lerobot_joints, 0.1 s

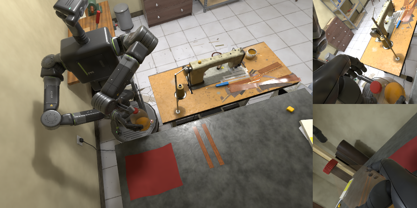R joints 78 12 -122 106 -47 -63 -143, 405 167 167, 8 99 7, 100 -9 3, 91, tips 15 -8 123, 21 100 126, 4 96 126, -13 96 123, -28 98 106. L joints 129 17 -125 82 137 -114 -169, 405 167 313, 0 0 -100, 79 -62 0, 62, tips 15 -8 124, 21 -85 125, 4 -85 125, -12 -86 122, -27 -88 109. Torso joints 350. Camera 862 275 1039, -51 1 -86, 25 96 -14
{"right_j1.pos": 77.9, "right_j2.pos": 12.1, "right_j3.pos": -122.4, "right_j4.pos": 105.7, "right_j5.pos": -46.6, "right_j6.pos": -62.6, "right_j7.pos": -143.2, "right_grip.pos": 94, "right_thumb_x.pos": 14.9, "right_thumb_y.pos": -7.7, "right_thumb_z.pos": 123.5, "right_index_x.pos": 20.8, "right_index_y.pos": 99.9, "right_index_z.pos": 125.9, "right_middle_x.pos": 3.7, "right_middle_y.pos": 95.7, "right_middle_z.pos": 126.1, "right_ring_x.pos": -12.9, "right_ring_y.pos": 96.1, "right_ring_z.pos": 122.5, "right_little_x.pos": -27.5, "right_little_y.pos": 97.9, "right_little_z.pos": 105.6, "left_j1.pos": 129.1, "left_j2.pos": 17.4, "left_j3.pos": -124.7, "left_j4.pos": 82.1, "left_j5.pos": 137.2, "left_j6.pos": -114.3, "left_j7.pos": -168.5, "left_grip.pos": 65, "left_thumb_x.pos": 15.1, "left_thumb_y.pos": -8.4, "left_thumb_z.pos": 124.2, "left_index_x.pos": 20.6, "left_index_y.pos": -85.4, "left_index_z.pos": 125.4, "left_middle_x.pos": 4.1, "left_middle_y.pos": -85.3, "left_middle_z.pos": 125.2, "left_ring_x.pos": -12.3, "left_ring_y.pos": -85.8, "left_ring_z.pos": 121.6, "left_little_x.pos": -27.5, "left_little_y.pos": -87.9, "left_little_z.pos": 109.4, "t1.pos": 349.6}

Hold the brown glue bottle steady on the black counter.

{"right_j1.pos": 78.0, "right_j2.pos": 12.1, "right_j3.pos": -122.3, "right_j4.pos": 105.7, "right_j5.pos": -46.5, "right_j6.pos": -62.6, "right_j7.pos": -143.2, "right_grip.pos": 79, "right_thumb_x.pos": 14.8, "right_thumb_y.pos": 36.2, "right_thumb_z.pos": 121.5, "right_index_x.pos": 19.8, "right_index_y.pos": 72.9, "right_index_z.pos": 129.0, "right_middle_x.pos": 4.8, "right_middle_y.pos": 77.8, "right_middle_z.pos": 125.4, "right_ring_x.pos": -12.5, "right_ring_y.pos": 85.2, "right_ring_z.pos": 123.2, "right_little_x.pos": -27.6, "right_little_y.pos": 97.7, "right_little_z.pos": 105.7, "left_j1.pos": 129.1, "left_j2.pos": 17.4, "left_j3.pos": -124.8, "left_j4.pos": 82.1, "left_j5.pos": 137.3, "left_j6.pos": -114.3, "left_j7.pos": -168.4, "left_grip.pos": 65, "left_thumb_x.pos": 15.2, "left_thumb_y.pos": -8.2, "left_thumb_z.pos": 124.3, "left_index_x.pos": 20.6, "left_index_y.pos": -85.3, "left_index_z.pos": 125.4, "left_middle_x.pos": 4.1, "left_middle_y.pos": -86.0, "left_middle_z.pos": 125.2, "left_ring_x.pos": -12.3, "left_ring_y.pos": -86.2, "left_ring_z.pos": 121.6, "left_little_x.pos": -27.4, "left_little_y.pos": -88.0, "left_little_z.pos": 109.4, "t1.pos": 349.6}
